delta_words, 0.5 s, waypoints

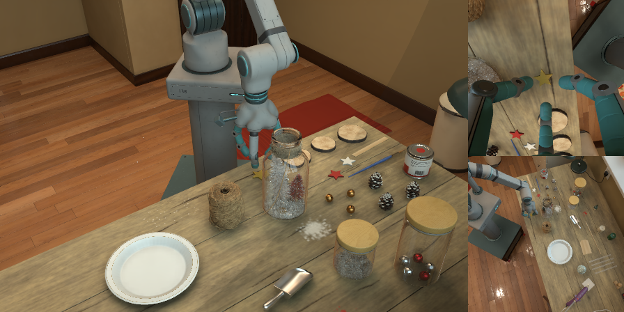R 32 817 1113, 0 100 1, 15 -1 99, 49, tips 0 -35 179, 30 17 179, -30 17 179. Camera 889, -2 59 81, 100 4 0

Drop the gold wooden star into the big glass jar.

R down 8 tipaway 0t500500500i499501500m500500500
